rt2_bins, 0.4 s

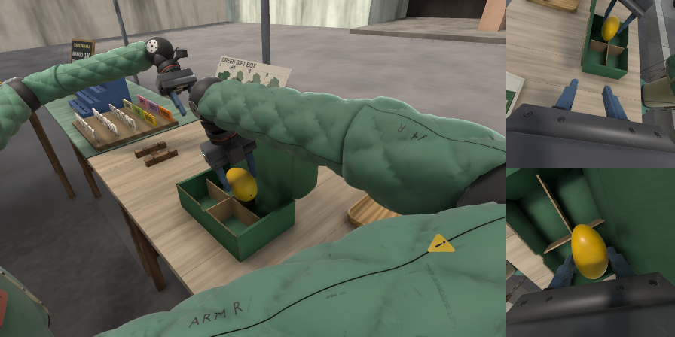R 625 -22 130, 21 -3 -98, 95 -22 21, 61. L 681 273 216, -1 -71 -71, -100 1 0, 46. Base. Camera 298 -484 513, 53 66 -53, 76 -65 -5

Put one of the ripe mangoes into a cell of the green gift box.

0 149 192 120 123 124 166 128 128 128 128 128 128 128 148 128 128 128
